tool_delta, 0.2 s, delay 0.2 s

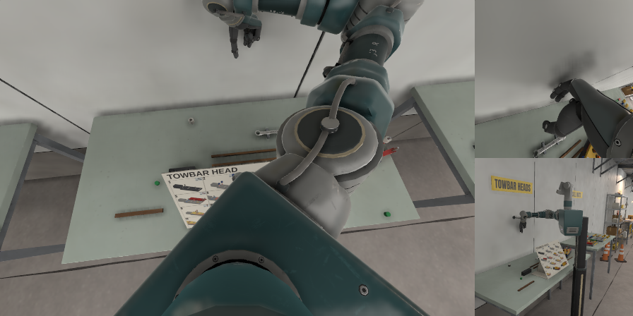R 15 404 554, 2 100 -1, 58 0 82, 51, tips 15 14 124, 23 80 126, 7 79 125, -10 40 66, -21 40 59. Base. Head -49 69. Camera 729, 0 93 36, 100 0 0

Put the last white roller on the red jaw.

R569425516500501508500t500500500i500500500m500500500r500500500l499500500 B500500500 E500500
